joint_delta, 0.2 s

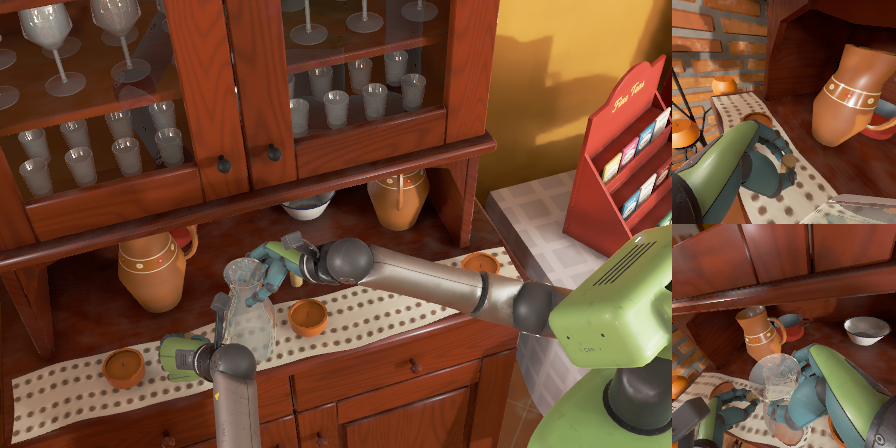R joints 55 1 -48 77 15 -61 92, 699 127 175, 27 70 -66, 93 -36 0, 46, tips 15 16 124, 20 75 125, 5 79 126, -13 76 122, -27 73 110. L joints 45 32 -45 80 10 -56 110, 748 236 61, 56 -43 -71, -60 -80 0, 18, tips 15 -30 124, 24 -62 125, 6 -62 126, -10 -41 57, -22 -40 52. Camera -146 556 1249, 57 -42 -71, -62 -78 -4

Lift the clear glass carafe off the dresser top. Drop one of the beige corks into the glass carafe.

R503520515565493428520485t502545484i500473492m500480495r501494499l500496500 L527524493558562470453486t500487497i500505498m499508496r500499499l500500500
